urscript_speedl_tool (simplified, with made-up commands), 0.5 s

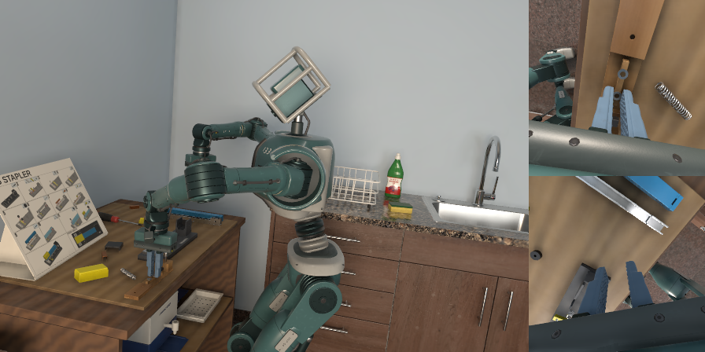R -221 394 1747, 0 100 0, 85 0 53, 25. L -268 542 1232, 0 100 0, -97 0 22, 11. Base. Camera 577, 2 19 98, 100 -9 0

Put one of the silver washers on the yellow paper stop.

right: speedl(in_tool([0.000, 0.000, 0.000, 0.00, 0.00, 0.00]), a=5)
right: rq_move(198)
left: speedl(in_tool([-0.082, 0.039, -0.072, 0.00, 0.00, -0.65]), a=5)
left: rq_move(255)
set_base([0.000, 0.000, 0.000])
